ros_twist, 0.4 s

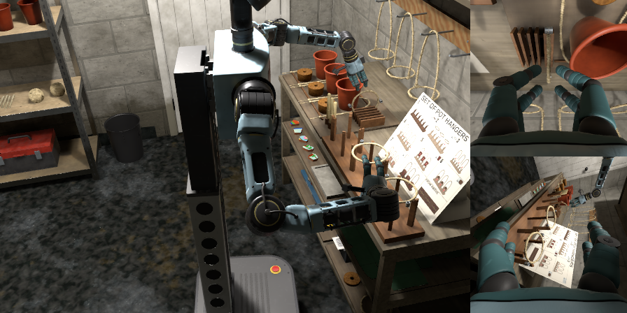R 391 -215 1010, 4 92 -39, 20 37 91, 112, tips 19 -66 131, 19 66 131, -19 66 131, -19 -66 131. L 545 542 921, 34 6 -94, -17 99 0, 20, tips 18 18 131, 19 -18 131, -19 -18 131, -19 18 131. Base. Camera 50 -1322 1931, -3 81 -59, 100 -1 -7

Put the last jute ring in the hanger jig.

right_twist: {linear: {x: 0.000, y: 0.000, z: 0.000}, angular: {x: 0.00, y: 0.00, z: 0.00}}
right_gripper: {position: 0.112}
right_thumb: {thumb_x: 0.000, thumb_y: 0.000, thumb_z: 0.000}
right_index: {index_x: 0.000, index_y: 0.000, index_z: 0.000}
right_middle: {middle_x: 0.000, middle_y: 0.000, middle_z: 0.000}
right_ring: {ring_x: 0.000, ring_y: 0.000, ring_z: 0.000}
left_twist: {linear: {x: 0.001, y: 0.000, z: -0.001}, angular: {x: 0.00, y: 0.00, z: 0.00}}
left_gripper: {position: 0.020}
left_thumb: {thumb_x: 0.000, thumb_y: 0.000, thumb_z: 0.000}
left_index: {index_x: 0.000, index_y: 0.000, index_z: 0.000}
left_middle: {middle_x: 0.000, middle_y: 0.000, middle_z: 0.000}
left_ring: {ring_x: 0.000, ring_y: 0.000, ring_z: 0.000}
cmd_vel: {linear: {x: 0.000, y: 0.000}, angular: {z: 0.000}}
